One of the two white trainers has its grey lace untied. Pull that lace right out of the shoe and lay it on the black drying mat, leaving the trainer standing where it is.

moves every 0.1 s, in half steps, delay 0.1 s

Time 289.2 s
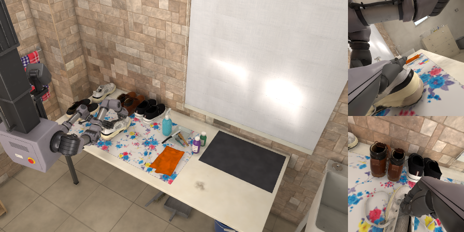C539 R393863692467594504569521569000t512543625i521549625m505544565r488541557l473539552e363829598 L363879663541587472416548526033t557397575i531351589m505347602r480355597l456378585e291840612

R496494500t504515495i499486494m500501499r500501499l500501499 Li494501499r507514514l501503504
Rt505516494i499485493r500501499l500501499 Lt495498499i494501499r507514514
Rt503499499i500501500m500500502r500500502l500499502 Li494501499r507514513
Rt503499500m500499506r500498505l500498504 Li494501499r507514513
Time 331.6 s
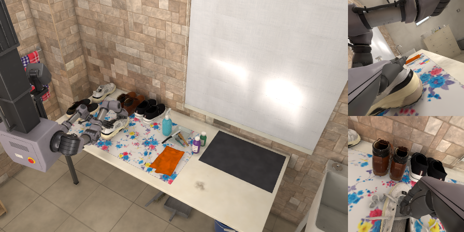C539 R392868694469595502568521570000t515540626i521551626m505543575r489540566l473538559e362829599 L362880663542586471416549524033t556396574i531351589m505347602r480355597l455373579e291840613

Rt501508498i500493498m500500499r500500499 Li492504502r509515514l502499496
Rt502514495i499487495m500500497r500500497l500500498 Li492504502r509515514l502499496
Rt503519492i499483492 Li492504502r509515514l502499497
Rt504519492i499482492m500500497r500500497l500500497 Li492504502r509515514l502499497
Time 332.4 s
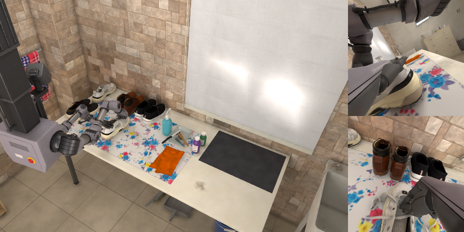C539 R392868693468595502568521570000t510546623i520545624m505543569r489540561l473538555e362829599 L362880663542586471416548524033t556396574i531351589m505347602r480355597l455373579e291840613

R488466503504484504500t506507498i500495498m500500497l500501498 Lt497500501i492504502r509515514l502499496
R487462505504484504500t506508498i500494497m500500497r500501498l500501498 Li492504502r509515515l502499496
R490472503504486504500t506510497i499491496m500500497r500501498l500501498 Li492504502r509515515l502499497
R496488498t506512496i499489495m500500497l500501498 Lt499499500i492504502r509515515l502499497
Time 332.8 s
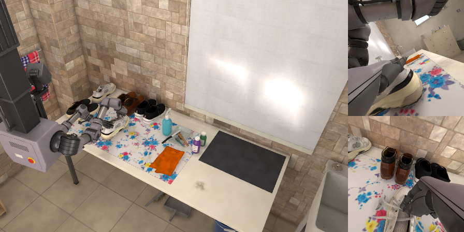C539 R389861695465594501558521579000t510546624i520546624m505544566r488541558l473539553e364827600 L362880663542586471416548524033t556397575i531351590m505347602r480355597l455373578e291840613

Rt506514495i499487494m500501497r500501498 Li492504502r509515514l502499497
Rt505498500i500503501m500500502r500500502l500500502 Li492504502r509515514l502499496
Rt505497501m500499505r500499505l500499505 Lt495498499i492504502r509515514l502499496
Ri500504501m500499507r500499507l500498506 Li492504502r509515514l502499496
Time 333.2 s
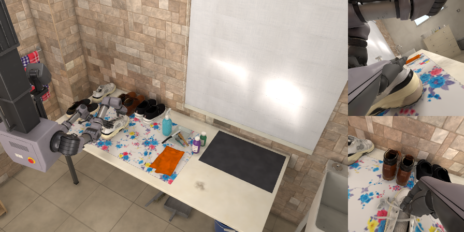C539 R389860695465594501558521579000t511544624i520548625m505544566r488541559l473539554e364827600 L362880663542586471416548524033t557397575i531351590m505347602r480355597l455373579e291840613

Rt505503499i500499499m500500505 Li492504502r509515514l502499496
Rt503502499i500499500 Lt495498500i492504502r509515514l502499496
Rt503502499m500500501 Lt497499500i492504502r509515514l502499496
Rt503503499i500498500m500500499r500500499l500500499 Li492504502r509515514l502499496
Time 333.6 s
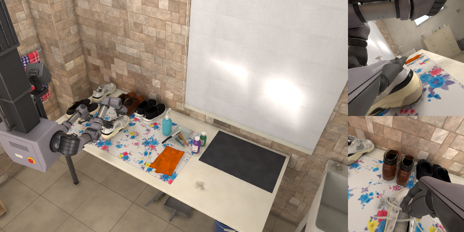C539 R389860695465594501558521579000t511544624i521549625m505544571r489540563l473538558e364827600 L362880663542586471416549524032t556396574i531351590m505347602r480355597l455373579e291840613

R503502494500502498500t503502499 Lt495499500i492504502r509515514l502499496
R511496493501506494500t503498500i500504501m500500501r500500501l500501500 Li492504502r509515514l502499496
R519490492501508492500t503492500i501513502m500500503r500500502l500500502 Li492504502r509515514l502499496
R521486492503508490500t503490500i502516503m500500504r500500503l500500503 Lt495498501i492504502r509515514l502499496
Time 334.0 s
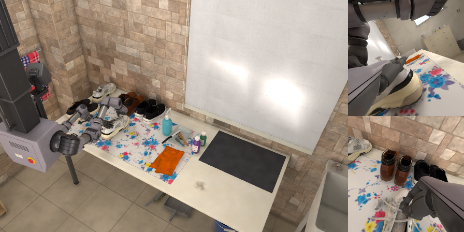C539 R391859695467594503560519578000t511542624i520547625m505544571r489540563l473538557e364827600 L362880663542586471416549524033t555396574i531351590m505347602r480355597l455373578e291840613

R521488492503508490500i501514502 Li492503502r509515514l502499496
R511496493501504494500i501509500 Lt494498500i492503502r509515514l502499496
Lt495499500i492503502r509515514l502499496
Rt501500500i500501498 Li492503502r509515514l502499496
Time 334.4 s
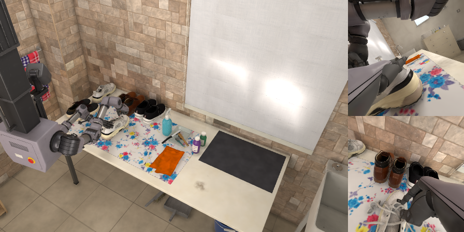C539 R395857695472596505564514575004t514533624i522561627m505544574r489540566l473538560e364828599 L362880663542586471416549524032t556396575i531351590m505347602r480355597l455373578e291840613

Rt501501501i500499499 Lt495498500i492503502r509515514l502499497
Lt496498500i492503502r509515514l502499497
R492512495498500502500i500498500 Li492503502r509516514l502499497
R481532492491502505500 Lt495498499i492503502r509516514l502499496
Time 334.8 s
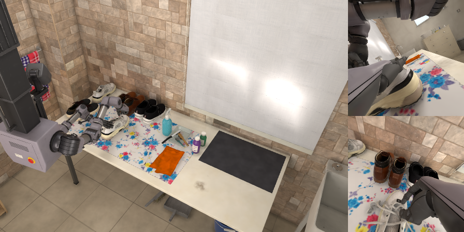C539 R394857695472596505564515575003t514534624i522560626m505544574r489540566l473538560e363828600 L362880663542586471416549524033t556397575i531351590m505347602r480355597l455373579e291840613

R475550491489504509500 Li492503502r509515514l502499496
R479550492 Li492503502r509516514l502499496
R490542495 Lt495499500i492503502r509516515l502499496
R496528496 Li492503502r509516515l502499496
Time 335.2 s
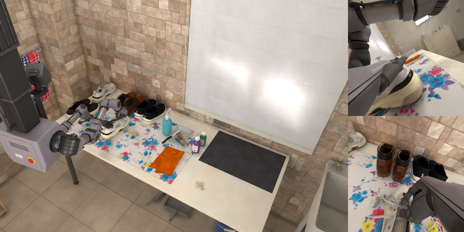C539 R391866694468595501565521573003t514534624i521559626m505544574r489540566l473538560e362828599 L362880663542586471416549524032t556396574i531351590m505347602r480355597l455373579e291840613

R498518496 Lt497499501i492503502r509516515l502499496
R499512494i500501500 Lt499500501i492503502r509516515l502499496
Ri500502500 Lt498500500i492503502r509516515l502499496
Rt501501500i500499500 Lt495499500i492503502r509516515l502499496
